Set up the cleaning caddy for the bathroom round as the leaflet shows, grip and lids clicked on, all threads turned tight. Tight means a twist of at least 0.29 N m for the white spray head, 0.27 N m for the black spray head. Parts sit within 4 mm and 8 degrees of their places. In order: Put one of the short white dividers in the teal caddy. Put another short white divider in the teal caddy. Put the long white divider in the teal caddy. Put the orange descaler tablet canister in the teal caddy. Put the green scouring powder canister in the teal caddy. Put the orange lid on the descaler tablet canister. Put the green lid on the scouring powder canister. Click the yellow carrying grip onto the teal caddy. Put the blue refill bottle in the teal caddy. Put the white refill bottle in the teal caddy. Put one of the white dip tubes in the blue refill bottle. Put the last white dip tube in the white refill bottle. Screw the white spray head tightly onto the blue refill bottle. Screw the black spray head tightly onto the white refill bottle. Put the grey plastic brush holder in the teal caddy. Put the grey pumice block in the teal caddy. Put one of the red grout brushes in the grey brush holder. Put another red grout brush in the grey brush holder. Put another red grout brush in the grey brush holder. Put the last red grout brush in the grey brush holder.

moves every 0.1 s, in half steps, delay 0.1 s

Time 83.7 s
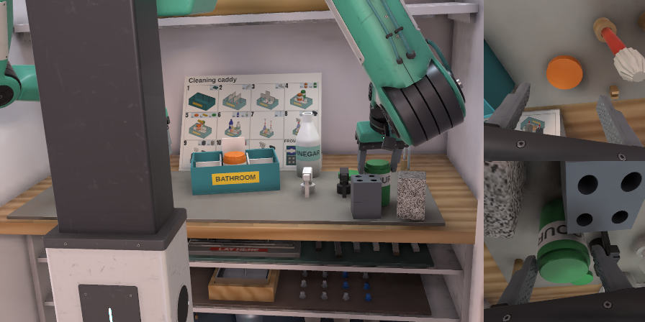C516 R574599568497590543400500494059e565539451 L435599626510598519411501546080e365535551

R498498498500500500490
R498498498500500500490
R498482500500500500490
R496456503
R494426513
R486406526
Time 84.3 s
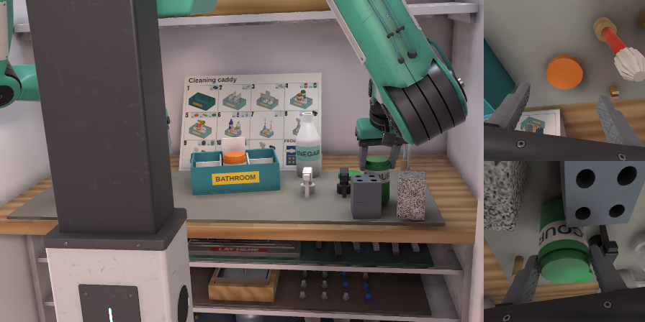C516 R574594569497590543400499494059e567538452 L435599626510598519411501546080e365535551

R472408541
R453420552
R434444557e482530569
R420468559
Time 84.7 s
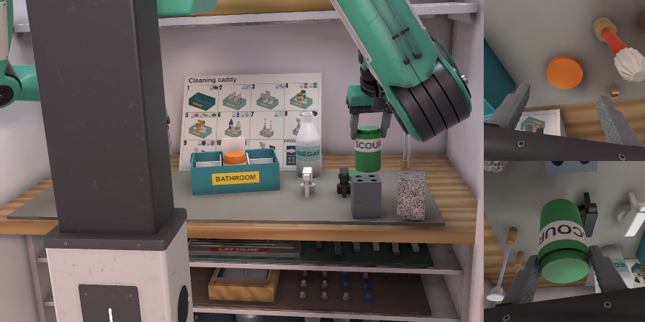C516 R567577578497590543400500494059e567541462 L435599626510598519411500546080e365535551

R412484558
R410490558
R410494558
R410496560
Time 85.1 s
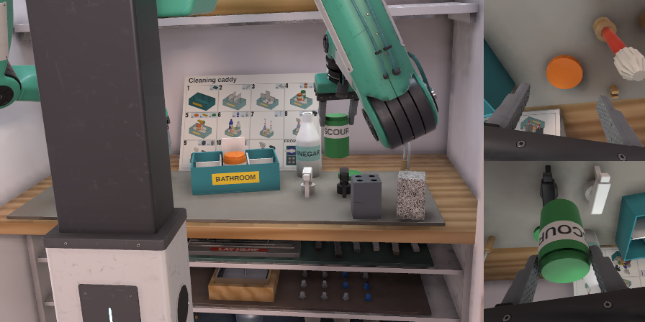C516 R549574590497590543400500494059e559547477 L435599626510598519411501546080e365535551

R412496562
R415494566
R418494569
R422494571
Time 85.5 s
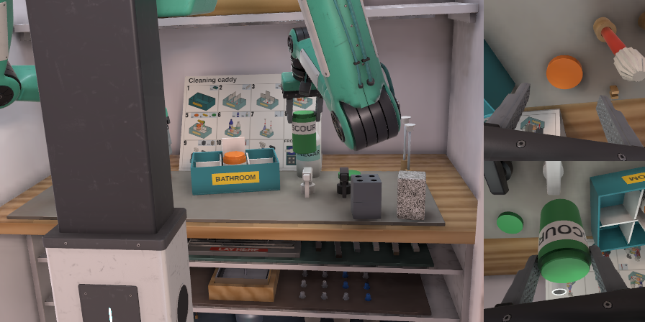C516 R530574604497590543400500494059e548550493 L435599626510598519411501546080e365535551

R422494575
R422494575
R419494569
R414496560
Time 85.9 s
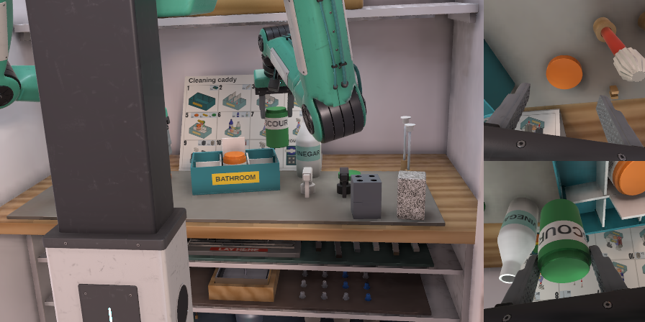C516 R514573620497590543400500493059e537550510 L435599626510598519411501546080e365535551

R409502540
R409506514
R419510496
R438514491
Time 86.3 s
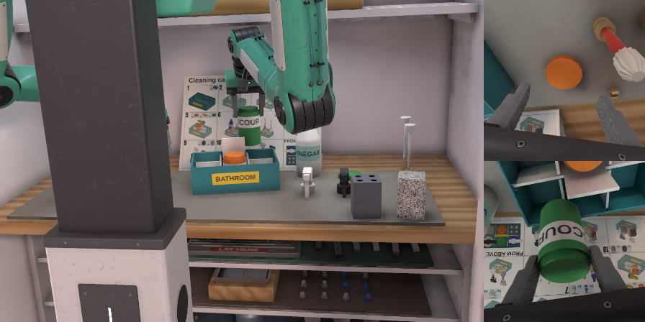C516 R495574627497590543400500493059e525549516 L435599626510598519411501546080e365535551

R462514492
R483506495
hold
L502498498
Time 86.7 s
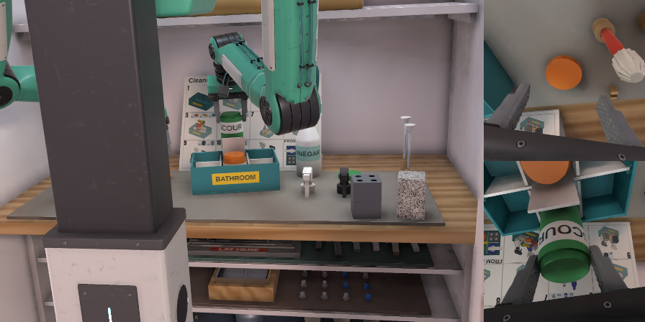C516 R488577626497590543400500493059e522549516 L435599626510598519411501546080e365535551

hold
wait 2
R504496497
R506496497
hold
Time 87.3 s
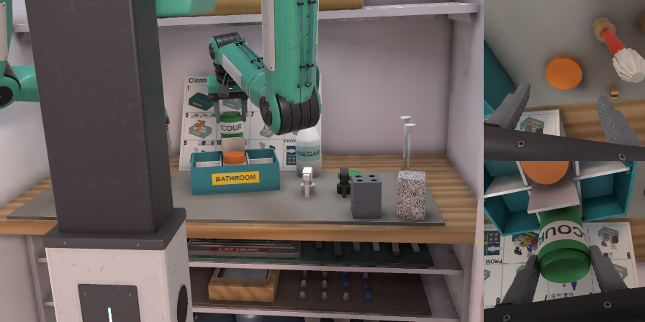C516 R488577626497590543400500493059e522549516 L435599626510598519411501546080e365535551

hold
hold
R500506490
R500516484
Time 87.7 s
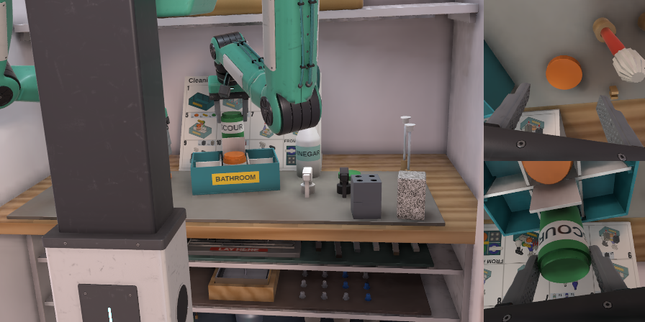C516 R488577626497590543400500493059e523549515 L435599626510598519411501546080e365535551

R502532486
R501542494
R502554498
R500558498
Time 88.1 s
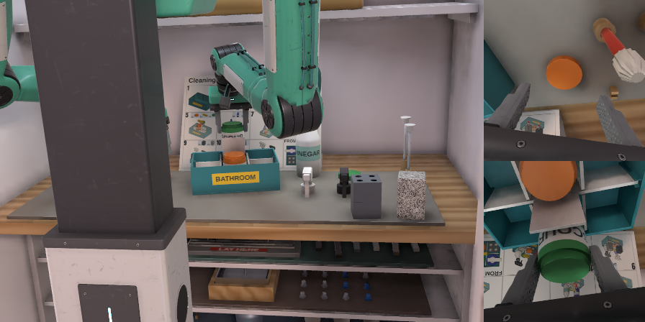C516 R488588624497590543400500493059e523550512 L435599626510598519411501546080e365535551

R502552498
R501540496
R502528498
R500520498
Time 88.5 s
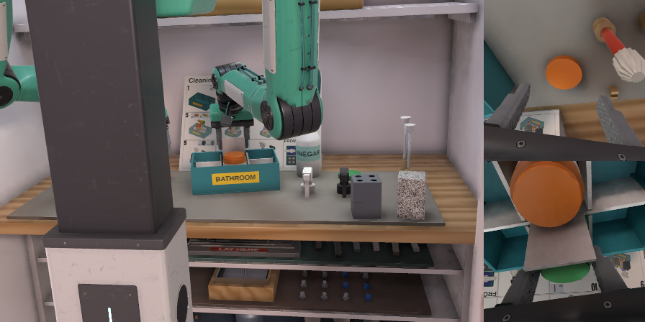C516 R489597624497590543400500493059e522550511 L435599626510598519411501546080e365535551

R500508498
hold
hold
hold
R502500498500500500521 L505528503
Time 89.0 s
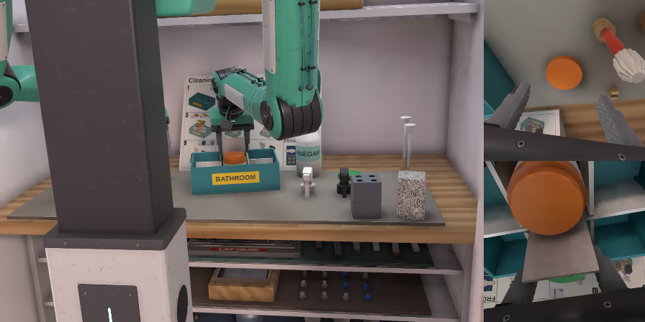C516 R489597624497590543400500493059e522550511 L435599626510598519411501546080e365535551

R501494496 L507556509
R502472486 L510570511
R507444479 L508566511500498500500
R526418482 L507552507
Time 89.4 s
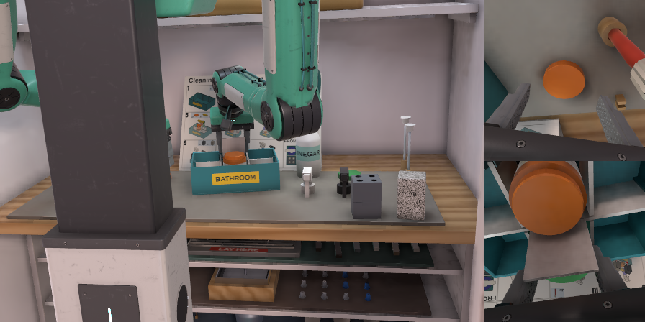C516 R489594623497590543400500493071e523551509 L436611629510598518411501546080e372537551

R549412489 L505536503
R579432488 L502518502
R603462482
R619490474 L502498500
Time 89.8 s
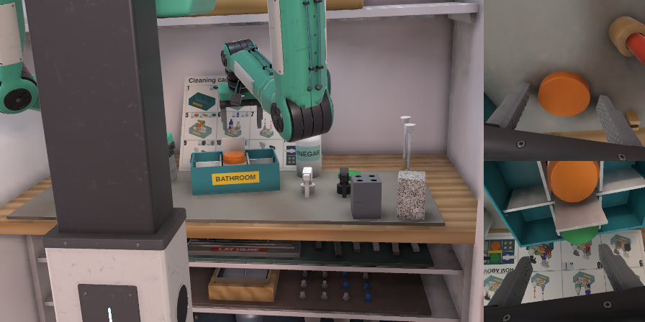C516 R501579620497590544400500493080e532551507 L437618630510598518411501545080e375538551

R621504469
R620514467
R619518470
R617524472
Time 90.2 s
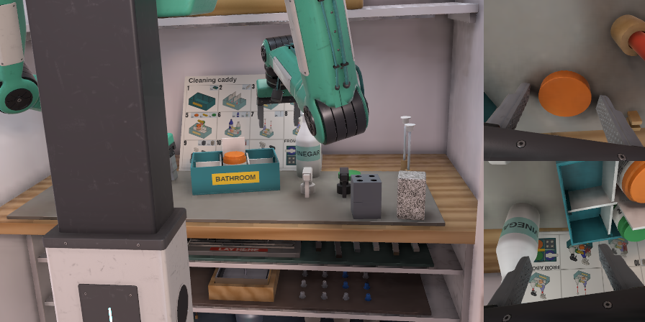C516 R526580615497590543400500493080e547550498 L437618630510598518411501545080e375538552

R614530477
R611540483
R605550488
R594554492
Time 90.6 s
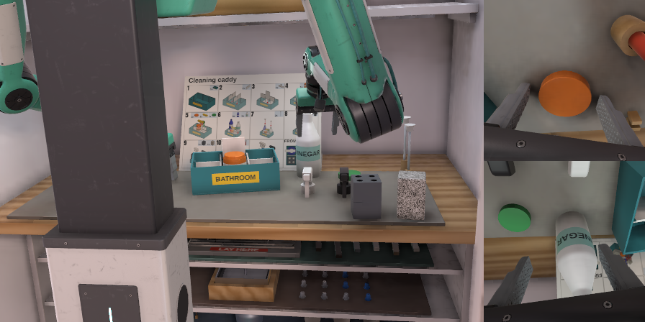C516 R550588611497590543400499494080e559547492 L437618630510598518411501545080e375538552

R578550492
R562540495
R544528495
R522514497
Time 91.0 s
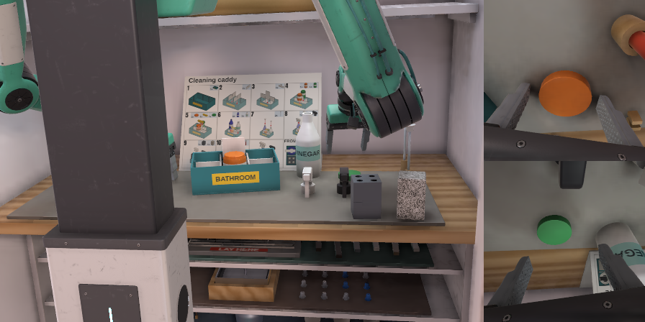C516 R565598610497590543400499494080e564545492 L437618630510598518411501545080e375538552

R508504499
hold
hold
hold
hold
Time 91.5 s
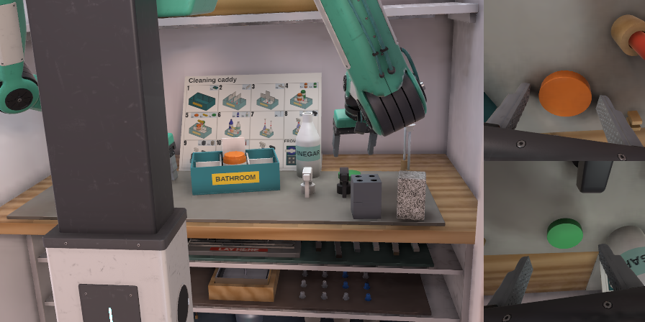C516 R567600610497590544400500494080e564545492 L437618630510598518411501545080e375538552

R498496498
R496496499
hold
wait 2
L500498498500500500460
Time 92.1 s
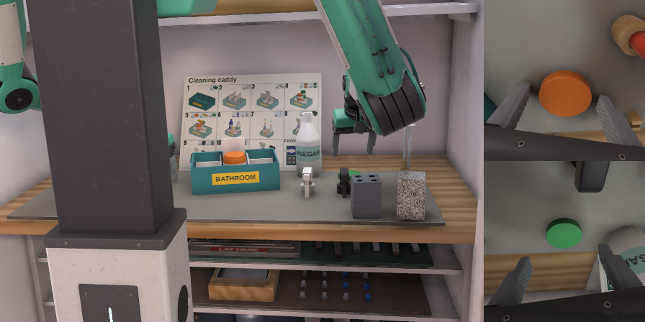C516 R567600610497590543400500494080e564545492 L437618630510598518411501545080e375538552

L500498498500500500460
L498498498500500500460
L498498498500500500490
L501482496500500500490
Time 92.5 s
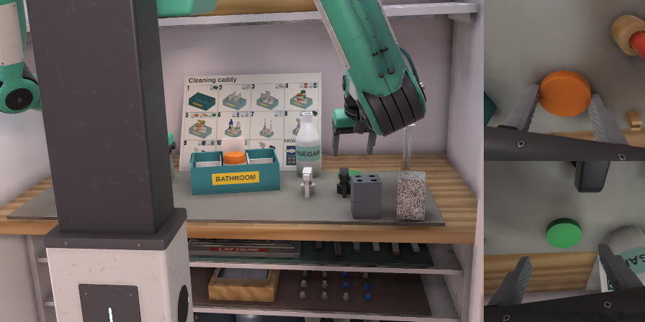C516 R567600610497590543400500494080e564545492 L437618630510598518411501545058e375538552

L509456495500500500490
R498498498 L524430486
L545416477
L558414469
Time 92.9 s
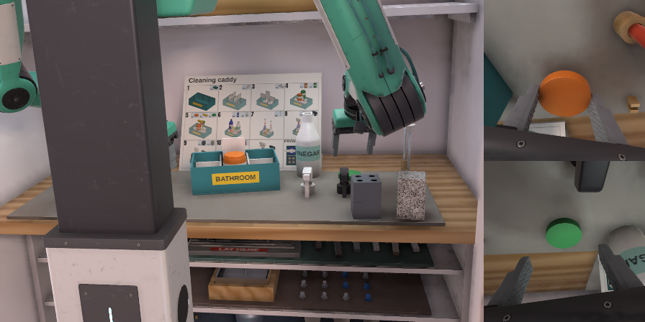C516 R567600610497590543400500494080e564545492 L442606627510598518411501545058e373537552

L564416466e516496514
L565416464
L567418461
L571424459
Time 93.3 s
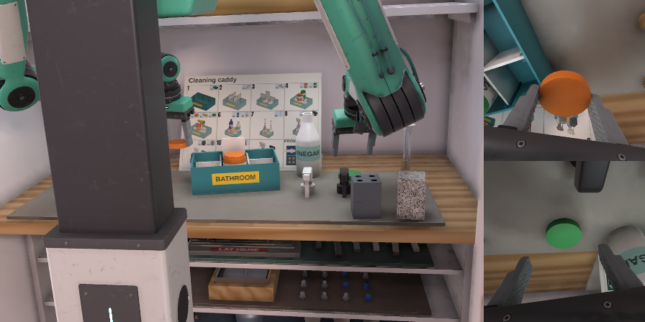C516 R567600610497590543400500494080e564545492 L456588620510598518411501545058e377537554

L576432454
L581452449
L591474448
L591500450
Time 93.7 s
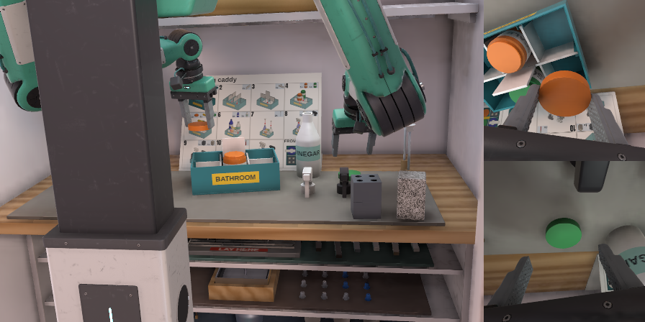C516 R567600610497590544400500494080e564545492 L473578610510598518411501545058e389538555

L588518452
L575526458
L554528470502502498500
L532524481
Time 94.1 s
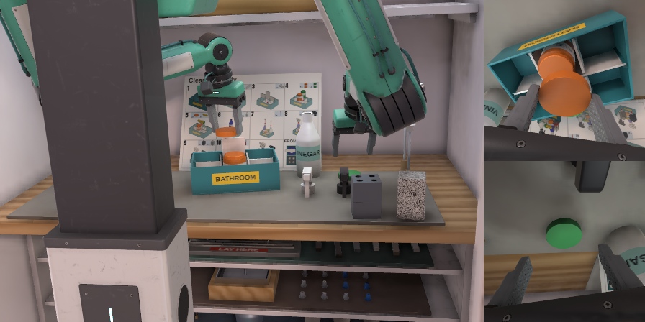C516 R567600610497590543400500494080e564545492 L490583603510598518411501546058e402540552

L511512490
hold
hold
hold
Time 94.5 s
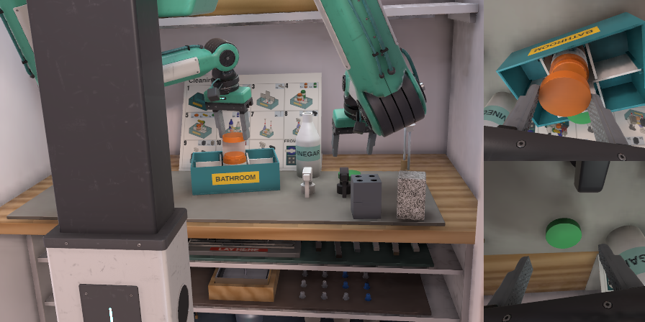C516 R567600610497590544400500494080e564545492 L491585602511598518411501546058e403541552

hold
L496518499
L496538499e500500498
L495544505e502498500
L496534513e505498503
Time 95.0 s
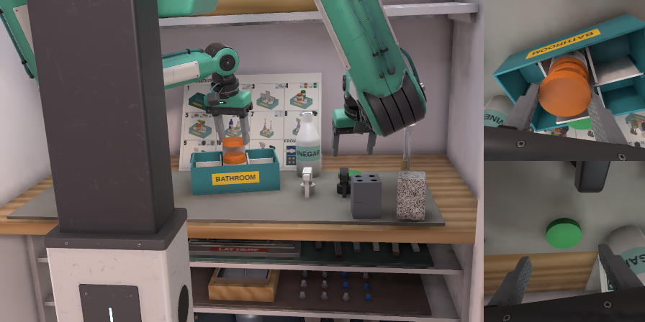C516 R567600610497590544400500494080e564544492 L491590601510598518411501546058e403541551

L497530509e506500501
L498526502
L498524498
L498522498
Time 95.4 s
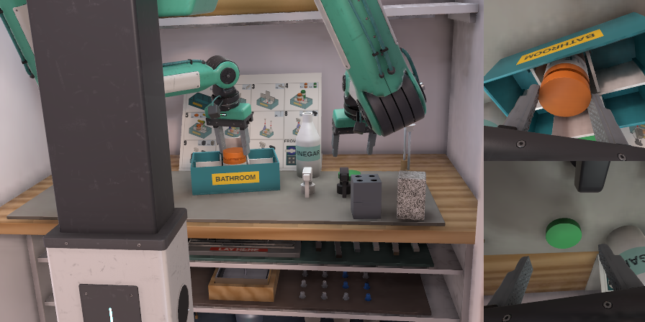C516 R567600610497590544400500494080e564545492 L491597603510598518411501546058e403541551

L498518498
L498518498
hold
hold
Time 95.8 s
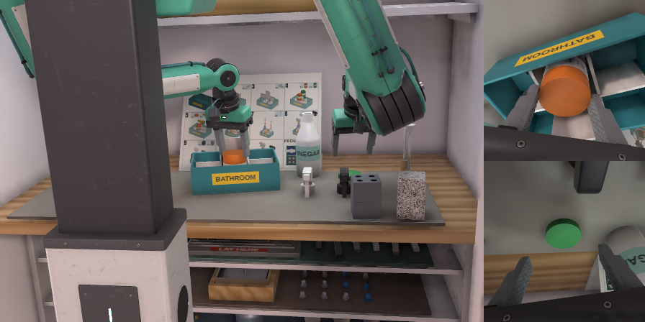C516 R567600610497590544400500494080e564544492 L491597603510598519411501546058e404541551

R500526514 L498508498498498500514
R500552526 L495494497
R497564533 L489468494500496500500
R494558527 L471450484500488500500
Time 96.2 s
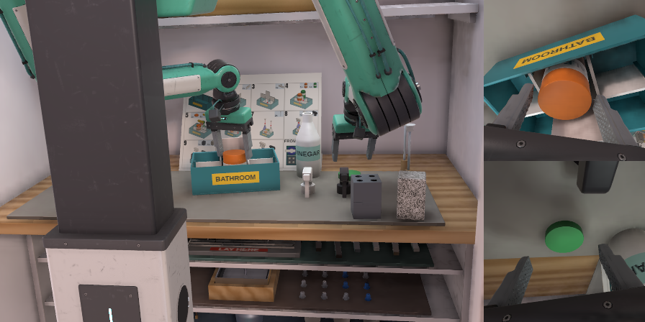C516 R567609615497590543400499494080e561545498 L490595603509598518410500544072e403541551

R495546519 L437462471498468502500
R496532513 L405482464499448504500
R499516506 L387498461497436507500
L381500460499432506500e440524440
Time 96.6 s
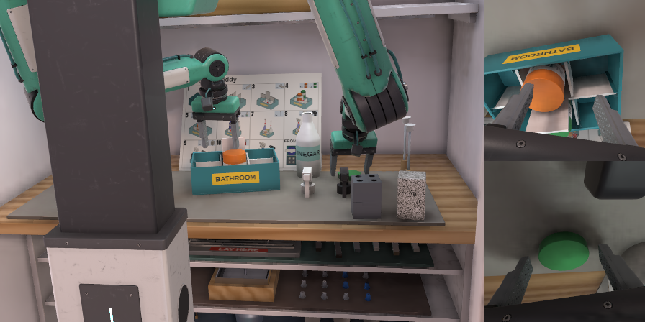C516 R566616619497590543400500494080e558545503 L477590598503598519402499520072e393545542

L378500458501428508500e440520438
L376500458503428508500
L376500458503430510500
L376500458505430509500
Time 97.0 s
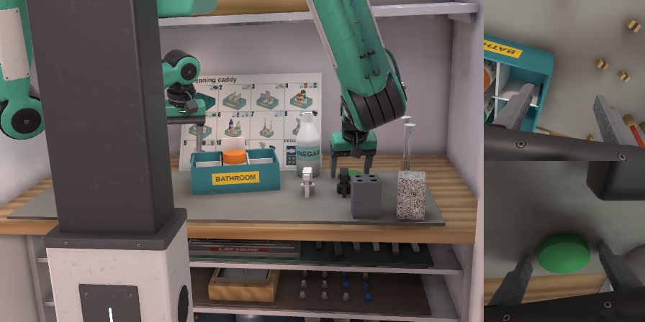C516 R567617619497590544400500494080e558545503 L452590589489598517405494470072e381549527

R498498498 L378502458510430511500
L378508458512430510500
L381518460516430510500e456500424
L385526461516434512500e458496425
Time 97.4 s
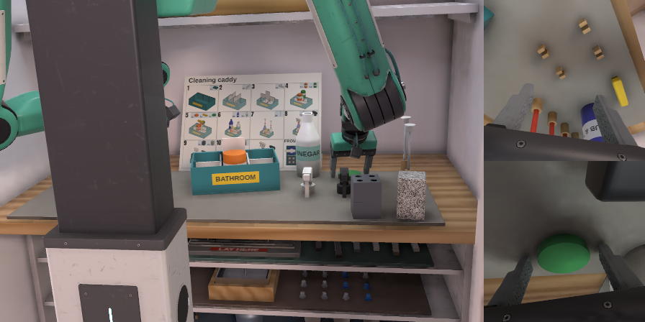C516 R566617619497590544400500494080e558545503 L427591581475596514431493428072e371550511

L398532465516442512500e470494434
L412534469514450510500e479494441
L432528476511462508500e487496455
L449520482509472507500e493498469
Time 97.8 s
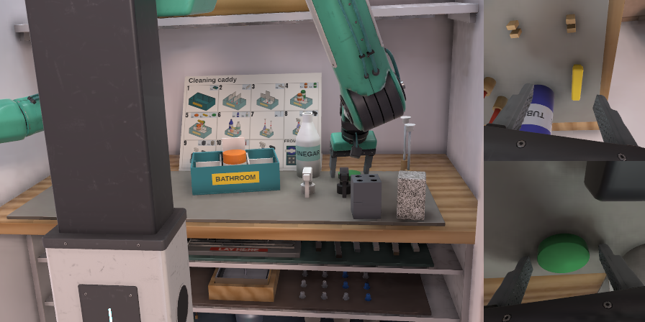C516 R566617619497590544400500494080e558545503 L407598574463592511465498406072e366549498

L472510488505484505500e498500484
Le500500498
L500500498
L500500498500500500500
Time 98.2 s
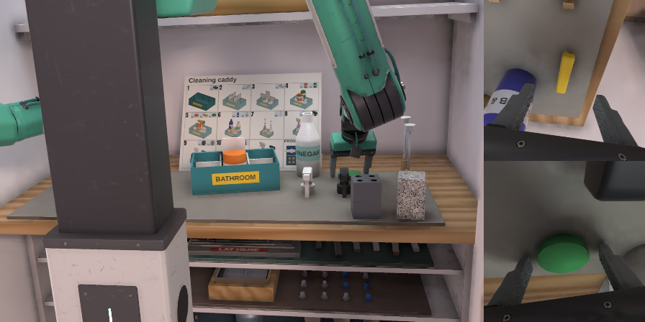C516 R566617619497590544400500494080e558545503 L402600572459591511474500403072e366549496

R500498498500500500460
R500498498500500500460
R500498498500500500460
R498498498500500500490
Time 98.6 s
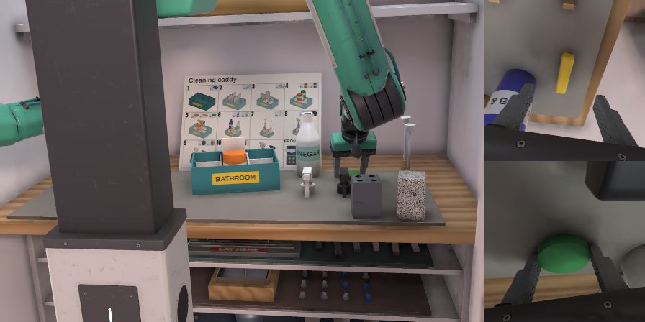C516 R567617619497590543400500494059e558545503 L402600572459591510475500403072e366549496

R498492498500500500490
R495468495500500500490
R490442489
R475420480e501506469
